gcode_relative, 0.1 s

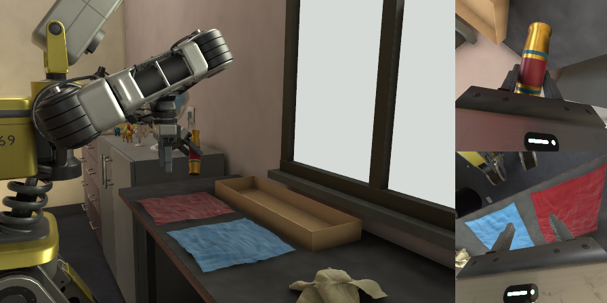R 310 75 181, 0 0 -100, 12 99 0, 71. L 544 425 129, 72 -12 -69, -23 89 -40, 45. Base. Camera -2 -935 414, 44 88 -18, 89 -45 1

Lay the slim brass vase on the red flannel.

T1 G91 G1 X-1.1 Y0.8 Z-3.1 A0.7 B0.1 C-2.5 S71.5
T2 G91 G1 X-15.6 Y-17.7 Z-3.2 A-6.5 B6.2 C3.4 S35.1
